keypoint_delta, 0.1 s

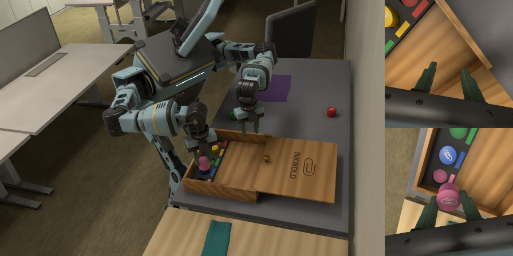R -72 877 1027, 0 100 1, 96 0 28, 41. L 125 899 1204, 1 100 0, 96 -1 28, 45. Base. Camera 1017, -8 57 82, 99 13 0

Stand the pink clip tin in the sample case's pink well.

R500500500512501503489501496 L501500499499501501499501501 B494516488
